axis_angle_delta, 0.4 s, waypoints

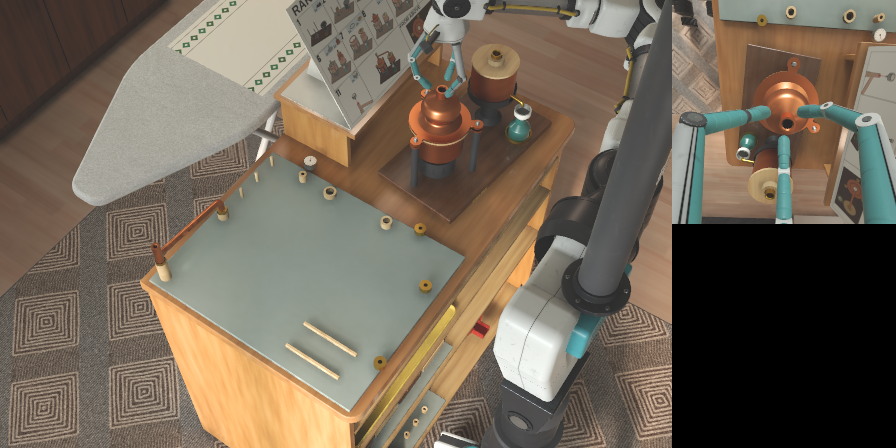R 473 -454 293, 1 -1 -100, 89 -45 1, 37, tips 0 -25 199, 22 12 199, -22 13 199. Base. Camera -146 678 1615, 37 -45 -81, -81 -58 -4

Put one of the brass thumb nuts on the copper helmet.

position: -3.3 8.5 -5.8; rotation: 0.00 0.01 1.00 44.1; gripper: 3.7; thumb: 0.0 0.1 0.0; index: 0.0 0.0 0.0; middle: 0.0 0.0 0.0
base: 0.0 0.0 0.0
